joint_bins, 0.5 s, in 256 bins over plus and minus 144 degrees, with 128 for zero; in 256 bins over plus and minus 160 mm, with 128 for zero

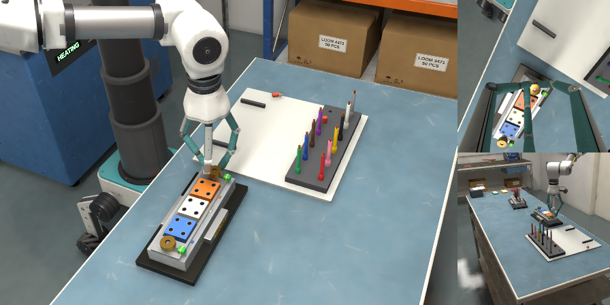R joints 43 60 -70 109 63 -77 45, 480 -332 67, -1 1 -100, 100 4 -1, 16, tips 0 -12 197, 11 11 198, -7 -14 193. Torso joints 513. Base. Camera 868 -935 754, -37 64 -67, 89 46 -5

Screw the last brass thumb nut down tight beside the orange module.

128 128 128 128 128 128 130 47 128 129 128 130 124 129 134 137 129 128 128 128 128
